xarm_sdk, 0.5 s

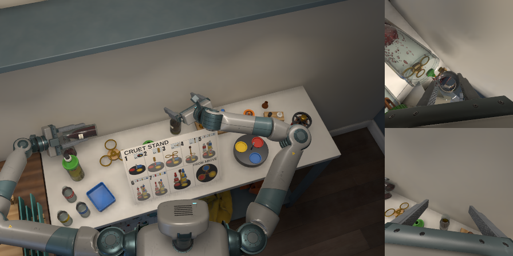R 675 -17 292, 69 44 -58, 53 -85 0, 128. L 609 414 176, 44 -84 -31, 70 11 70, 55. Base. Camera -225 43 1678, 49 -7 -87, -6 -100 4
right.set_servo_cartesian([675.0, -17.3, 292.3, -179.7, -54.7, 32.0])
right.set_gripper_position(850)
left.set_servo_cartesian([609.0, 413.6, 176.5, 114.0, 39.7, 43.8])
left.set_gripper_position(365)
base.move(0.0, 0.0, 0.0)

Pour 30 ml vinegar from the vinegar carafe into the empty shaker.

right.set_servo_cartesian([674.8, -17.5, 292.4, -179.8, -54.7, 32.0])
left.set_servo_cartesian([609.6, 412.7, 162.9, 124.4, 34.3, 50.0])
left.set_gripper_position(298)
